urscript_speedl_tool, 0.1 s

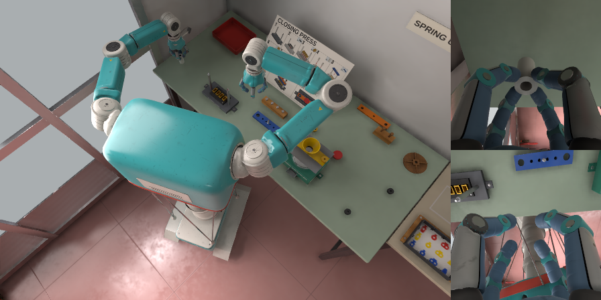R 53 967 670, 0 100 1, -11 1 -99, 32, tips 0 -23 123, 23 0 123, 0 23 123, -23 0 123. L -304 1170 1039, 0 100 0, 100 0 -2, 20, tips 0 17 123, 17 0 123, 0 -16 123, -17 0 123. Base. Camera 1258, -5 92 39, 100 6 0

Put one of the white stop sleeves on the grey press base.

speedl(in_tool([0.000, 0.000, 0.000, 0.00, 0.00, 0.00]), a=5) # right
rq_move(189) # right
set_thumb([0.000, 0.000, 0.000]) # right
set_index([0.000, 0.000, 0.000]) # right
set_middle([0.000, 0.000, 0.000]) # right
set_ring([0.000, 0.000, 0.000]) # right
speedl(in_tool([-0.047, 0.045, -0.091, 0.00, 0.00, 0.00]), a=5) # left
rq_move(245) # left
set_thumb([0.000, 0.000, 0.000]) # left
set_index([0.000, 0.000, 0.000]) # left
set_middle([0.000, 0.000, 0.000]) # left
set_ring([0.000, 0.000, 0.000]) # left
set_base([0.000, 0.000, 0.00])
